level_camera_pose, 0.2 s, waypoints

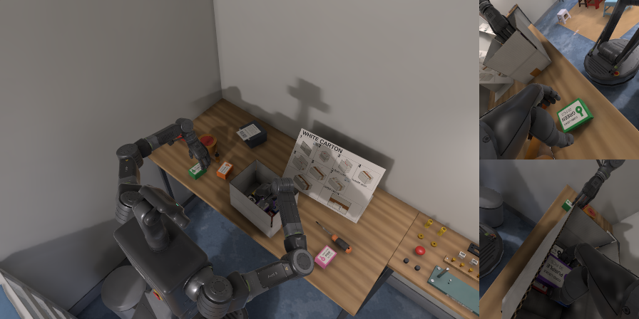R 69 1342 806, 10 99 -10, -69 14 71, 50, tips 15 14 124, 21 79 125, 4 79 125, -12 78 122, -27 75 109. L -263 1388 1089, -10 99 10, -70 -14 70, 76, tips 15 -1 124, 21 -92 125, 4 -92 125, -12 -93 121, -27 -93 108. Base. Camera 2273, -3 78 62, 100 3 0
R517836452510599490431514571050t500500500i500500500m500500500r500500500l500500500 L434847522490599510430486570076t500500500i500500500m500500500r500500500l500500500 B500500500

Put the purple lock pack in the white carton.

R517849449510599490431514571036t500518498i500491499m500493499r500498500 L434861523490599510430486570070t500497500i500502500m500503500r500503500l500502501
